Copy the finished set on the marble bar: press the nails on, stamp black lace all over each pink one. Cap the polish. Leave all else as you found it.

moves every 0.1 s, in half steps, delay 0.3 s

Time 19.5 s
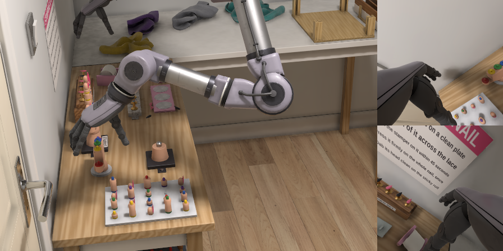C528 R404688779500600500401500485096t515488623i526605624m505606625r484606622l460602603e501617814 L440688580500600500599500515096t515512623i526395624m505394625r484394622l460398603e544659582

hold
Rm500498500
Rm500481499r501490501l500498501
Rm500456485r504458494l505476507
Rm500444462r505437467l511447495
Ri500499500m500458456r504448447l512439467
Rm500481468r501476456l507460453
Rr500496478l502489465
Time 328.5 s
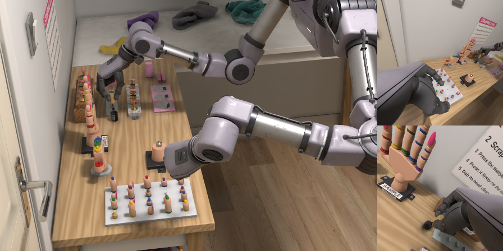C528 R428716703497600501401497485007t515535624i521557625m505558625r488543556l472540551e528693705 L494691564518569570598484490023t515480625i523427625m505457574r489460566l473462559e592665528

R514450508497500499500
R531454517495500499500
R558482533487500498500t502518494
R584510546482500497500t502520493i499491497m500490495
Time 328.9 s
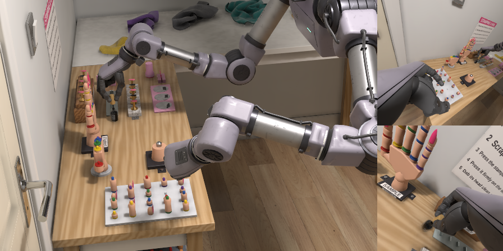C528 R428714703497600501401497485007t515535624i521557625m505558625r488543556l472540551e529694706 L494691564518569570598484490023t515480625i523427625m505457574r489460566l473462559e592665528

R600526553479500496500t503522491i499489496m500489494
R600528553479500496500t503523491m500488494
R599528552477500497500
R597528553477500497500
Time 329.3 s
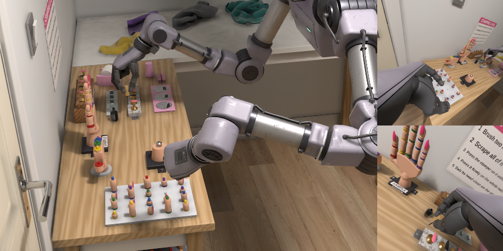C528 R442711710498600492401497485007t515536624i521557625m505558625r488543556l472540551e537698716 L494691564518569570598484490023t515480625i523427625m505457574r489460566l473462559e592665528

R584526546480500498500
R570524541482500497500
R540522530t502520493i499490496m500490495
R514520524t502516494i500492497m500491496
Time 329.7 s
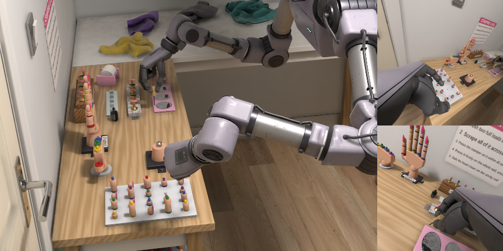C528 R462717721500597477401497486007t515536624i521557625m505558625r488543556l472540551e560697746 L494691564518569570598484490023t515480625i523427625m505457574r489460566l473462559e592664528

R500512523
R496506525
R497504527t502519493i499491496m500490495
R497498523t502516494i500493497m500491495
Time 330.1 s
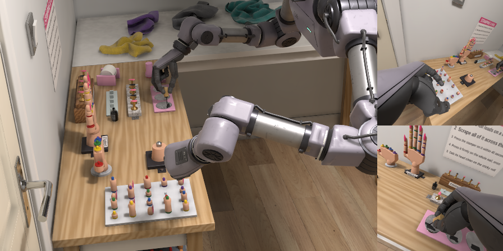C528 R469721727501596471401497486007t515536624i521557625m505558625r488543556l472540551e571687765 L494691564518569570598484490023t515480625i523427625m505457574r489460566l473462559e592665528

R495482512502500499500
R487460498504500500500m500491496
R468436477510500501500
R448424461515500503500
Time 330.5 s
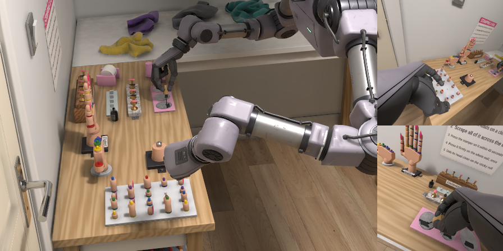C528 R468721732502596471401497486007t515536624i521557625m505558625r488543556l472540551e571681771 L494691564518569570598484490023t515480625i523427625m505457574r489460566l473462559e592665528

R428444447518500503500t502517494i499492497
R414470439520500502500t502520493i499490497m500489495
R406488429520500502500t502517494i499492497m500490495
R405496427520500502500t502519493i499490497m500489495
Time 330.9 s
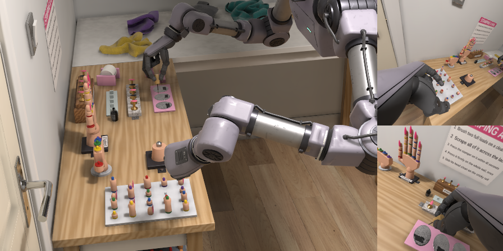C528 R461708727500598479401497486007t515536624i521557625m505558625r488543556l472540551e562686765 L494691564518569570598484490023t515480625i523427625m505457574r489460566l473462559e592665528

R405500427520500502500t502522492i499489496m500488494
R409500430520500502500t502523491
R430500446515498503500
R450500462511498503500
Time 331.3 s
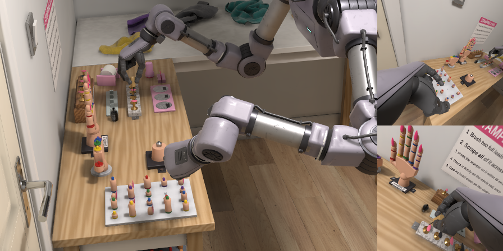C528 R441706713498600492401497486007t515536624i521557625m505558625r488543556l472540551e539697727 L494691564518569570598484490023t515480625i523427625m505457574r489460566l473462559e592665528

R475502480505500501500
Rt502516495i500492497m500491496
hold
hold
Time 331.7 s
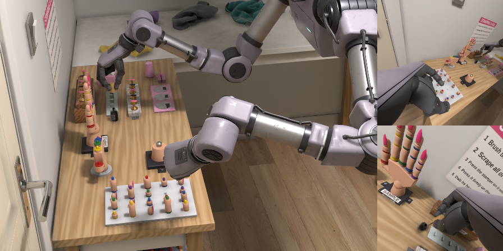C528 R428706703497600501401497485007t515536624i521557625m505558625r488543556l472540551e526692706 L494691564518569570598484490023t515480625i523427625m505457574r489460566l473462559e592665528

hold
R498514501
R500530500
R500546500
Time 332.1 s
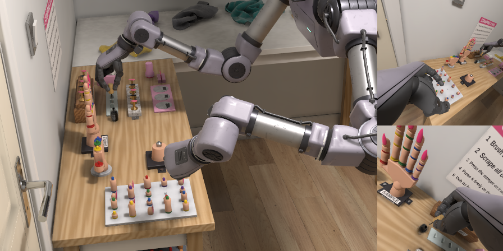C528 R428706703497600501401497485007t515535625i521557625m505558625r488543556l472540551e526691705 L494691564518569570598484490023t515480625i523427625m505457574r489460566l473462559e592665528

R500552500
R500550500
R500536500
R500502500
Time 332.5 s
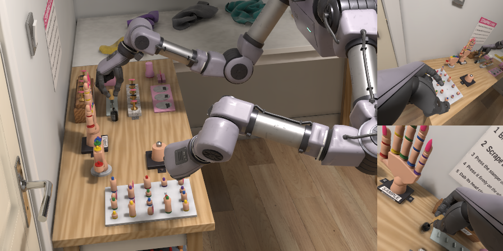C528 R427713702497600501401497485007t515535625i521557625m505558625r488543556l472540551e527692705 L494691564518569570598484490023t515480625i523427625m505457574r489460566l473462559e592665528

R504470502
R510448510503500501500
R523444524504500500500
R547462547510500501500
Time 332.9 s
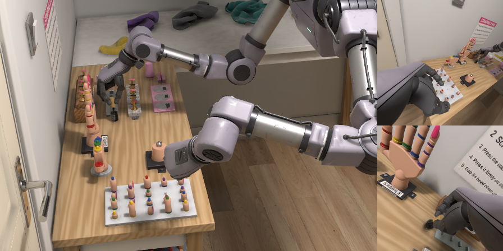C528 R428717703497600501401497485007t515535625i521557625m505558625r488543556l472540551e529694705 L494691564518569570598484490023t515480625i523427625m505457574r489460566l473462559e592665528

R569488564514500501500t502518494
R581502573516500500500t502520492i499491496m500490495
R580502576514500501500t503523491i499490496m500488494
R579500577515500503500i499489496
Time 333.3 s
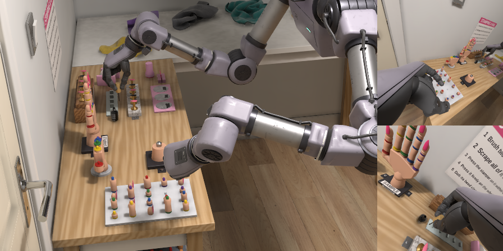C528 R434708710496600507401497485007t515535625i521557625m505558625r488543556l472540551e531695709 L494691564518569570598485490023t515480625i523427625m505457574r489460566l473462559e592664528

R580504574517500502500t503523491
R577516569516500500500
R572532565516500500500
R559552554517500502500t502520492i499491496m500489495
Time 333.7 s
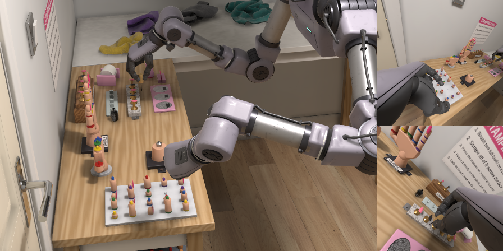C528 R451708727494598518401497485007t515536624i521557625m505558625r488543556l472540551e546700724 L494691564518569570598484490023t515480625i523427625m505457574r489460566l473462559e592664528

R541562536514500501500t502516494i500493497m500491496
R522552510507500500500
R510536494
R503518482
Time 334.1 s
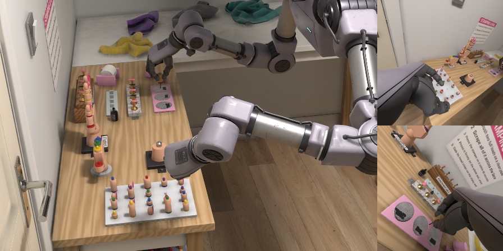C528 R465716740493595530401497484007t515536624i521557625m505558625r488543556l472540551e564700740 L494691564518569570598484490023t515480625i523427625m505457574r489460566l473462559e592664528

R502506476
R504504475t502519493i499491497m500490495
R504498475t502521492m500489495
R498480480497500499500t503523491i499489496m500488495
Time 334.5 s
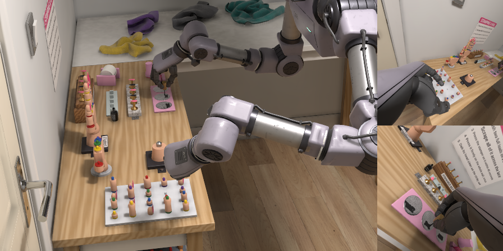C528 R467722738492594532401497484007t515536624i521557625m505558625r488543556l472540551e570702737 L494691564518569570598485490023t515480625i523427625m505457574r489460566l473462559e592665528

R488458486495500499500
R468434481490500499500t502516494i500493497m500491496
R449424467485500497500
R428440447482500497500
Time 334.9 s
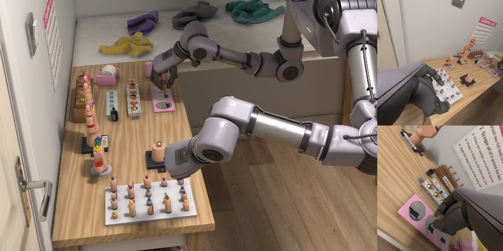C528 R467719733493595531401498484007t515536624i521557625m505558625r488543556l472540551e569704730 L494691564518569570598484490023t515480625i523427625m505457574r489460566l473462559e592665528

R415468436482500497500
R410490432483500498500
R408496433481500499500t501518494
R407500431481500499500t502520493i499491497m500490495
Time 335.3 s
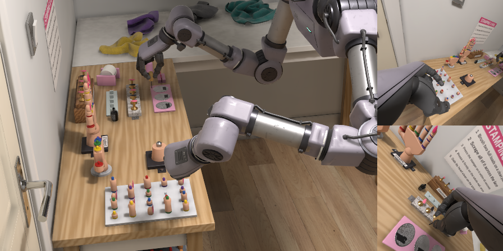C528 R455707725495598520401498485007t515535624i521557625m505558625r488543556l472540551e552702724 L494691564518569570598485490023t515480625i523427625m505457574r489460566l473462559e592665528

R411500433483500498500t502522491i499490496m500489494
R430500446486500499500t502523491m500488494
R451500463491500501500
R475502484
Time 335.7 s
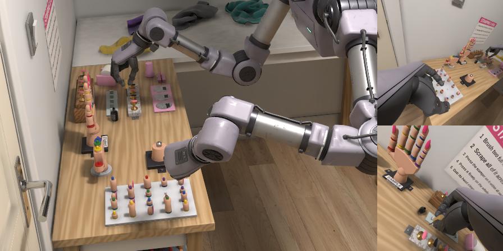C528 R436706710497600507401498485007t515536624i521557625m505558625r488543556l472540551e534697711 L494691564518569570598485490023t515480625i523427625m505457574r489460566l473462559e592665528

R493502495t502520492i499491497m500490495
R500500500t502516494i500493498m500491496
hold
hold
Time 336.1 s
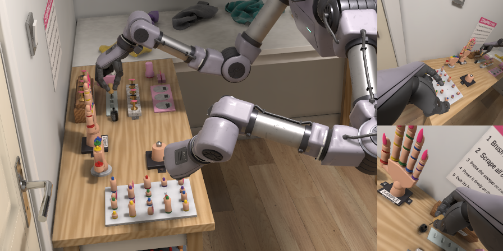C528 R427706703498600502401498485007t515536624i521556625m505558625r488543556l472540551e525691705 L494691564518569570598484490023t515480625i523427625m505457574r489460566l473462559e592665528

hold
R499518503498500497500
R499534503496498493500
R501538502497484495500
R501530502499466498500
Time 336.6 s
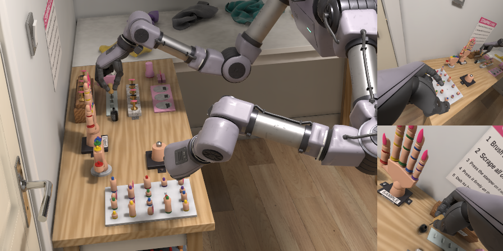C528 R427706703497600502401497485007t515536624i521557625m505558625r488543556l472540551e526691705 L494691564518569570598484490023t515480625i523427625m505457574r489460566l473462559e592665528

R501524502500436500500
R501518502500408500500t502518494
R499514503498392501500t502520492i499491496m500490495
R499514503497388499500t502522492i499490496m500488495
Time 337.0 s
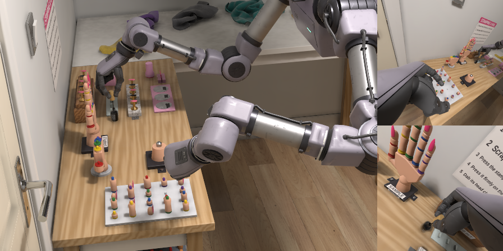C528 R428713703500600500404500473007t515536624i521557625m505558625r488543556l472540551e526692709 L494691564518569570598484490023t515480625i523427625m505457574r489460566l473462559e592665528

R499512503497392499500t502523491i499489496m500488494
R501510502498398501500i499490496
R501508502498422501500
R502508499499448498500
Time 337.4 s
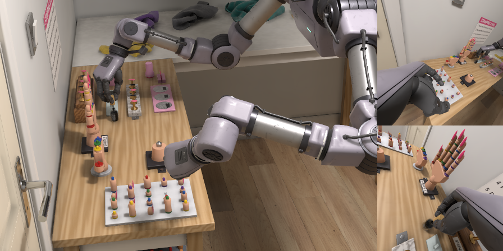C528 R428717703501600501446501416007t515536624i521556625m505558625r488543556l472540551e517684720 L494691564518569570598485490023t515480625i523427625m505457574r489460566l473462559e592664528

R502510499500474500500
R500512500t502520493i500492497m500489495
R501510502t502516494i500493497m500491496
R501508502502500499500t502517494
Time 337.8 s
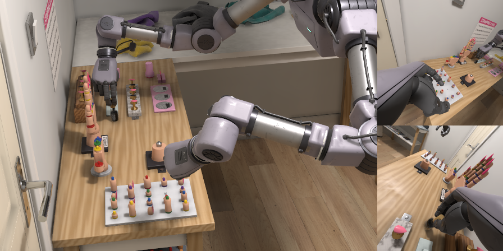C528 R428719703500600500501500400006t515536624i521556625m505558625r488543556l472540551e503670719 L494691564518569570598485490023t515480625i523427625m505457574r489460566l473462559e592665528

Rt502520492i500492497m500490495
Rt503522492i499491497m500489495
Rt503523491i499490497m500488495
Rm500488494
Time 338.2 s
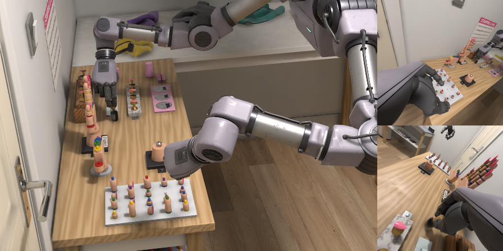C528 R428720703500600500505500400007t515536624i521556624m505558625r488543556l472540551e502669718 L494691564518569570598485490023t515480625i523427625m505457574r489460566l473462559e592665528

hold
hold
R504516500497502499500
R505522501495502499500
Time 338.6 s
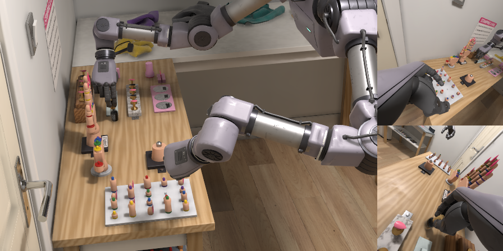C528 R428720703500600500505500400006t515536624i521556625m505558625r488543556l472540551e502668718 L494691564518569570598485490023t515480625i523427625m505457574r489460566l473462559e592665528

R506522503496504500500
R508522502497510499500
R509522499499542498500t503524490i499490496m500489495
R509522499501574497500
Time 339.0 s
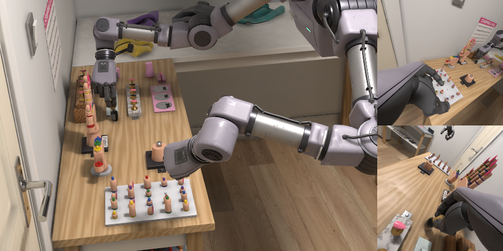C528 R427720703500600498505498400006t515536624i521556625m505558625r488543556l472540551e502668719 L494691564518569570598485490023t515480625i523427625m505457574r489460566l473462559e592664528

R511522498502598499500
R510522497502610499500
R509520495500618500500
R507520496498620501500
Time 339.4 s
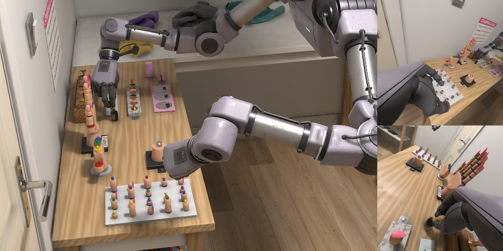C528 R427720704499600497478497403006t513536624i521555624m505559625r488543556l472540551e510677721 L494691564518569570598485490023t515480625i523427625m505457574r489460566l473462559e591665528

R504516495498622501500
R502516496499622498500
R501514497501622497500
R501514497502618499500
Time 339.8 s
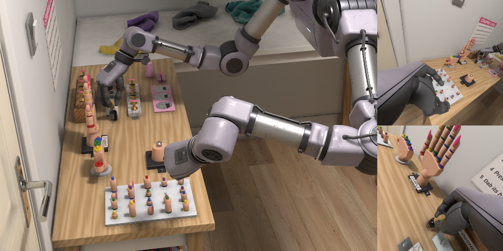C528 R428721703498600499414497450006t512536624i521555624m505559625r488543556l472540551e527692715 L494691564518569570598484490023t515480625i523427625m505457574r489460566l473462559e591665528

R501514497502622499500
R502514499502622499500
R503514501501592502500
R504512500501548502500
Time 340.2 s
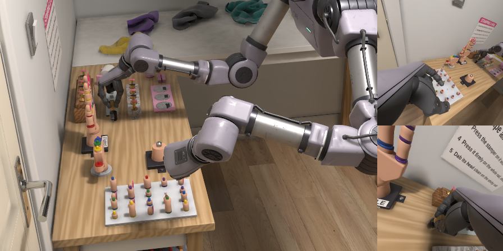C528 R427721703498600500406498533006t512536624i521554624m505559625r488543556l472540551e530693697 L494691564518569570598485490023t515480625i523427625m505457574r489460566l473462559e592665528

hold
hold
hold
hold
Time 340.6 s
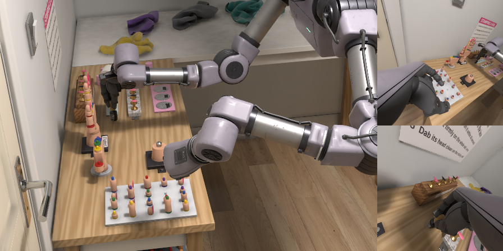C528 R426721703498600502444497583006t512536624i521555624m505559625r488543556l472540551e522686689 L494691564518569570598485490023t515480625i523427625m505457574r489460566l473462559e592665528

R503504501
R500498500t504518493i499493497m500491496
R498498501t501506498i500498499m500497499
R498498501t500499500i500501500m500500499
Rm500501500
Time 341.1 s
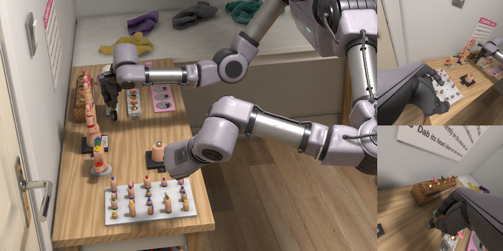C528 R426721703499600502445497583006t512536624i521555624m505559625r488543556l472540551e522685689 L494691564518569570598485490023t515480625i523427625m505457574r489460566l473462559e592665528

Ri500501500
Rt501500500i500501500m500501500
Rt501498500i500503500m500502500
Rt501492500i501509501m500507500r500499503l500499502
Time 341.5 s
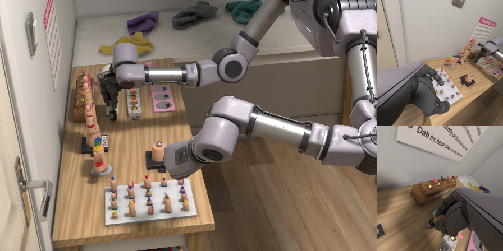C528 R426721703498600502445497583010t511534624i521556624m505561625r488543556l472540551e521685689 L494691564518569570598484490023t515480625i523427625m505457574r489460566l473462559e592664528

Rt502490500i501513501m500509500r500499505l500499504
Rt502493500i501509501m500506500r500499505l500499505
Rt502497500m500501500r500499505l500499505
Rr500499505l500499504
